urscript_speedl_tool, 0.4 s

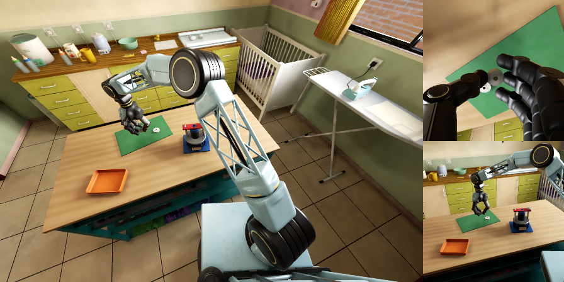R -416 650 587, 1 100 0, -100 1 8, 22, tips 0 -20 175, 30 13 176, 0 25 179, -30 15 176. Camera 784, 0 79 61, 100 0 0

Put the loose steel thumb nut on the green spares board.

speedl(in_tool([0.005, 0.050, 0.168, 0.00, 0.00, 0.94]), a=5)
rq_move(244)
set_thumb([0.000, 0.000, 0.000])
set_index([0.000, 0.000, 0.000])
set_middle([0.000, 0.000, 0.000])
set_ring([0.000, 0.000, 0.000])
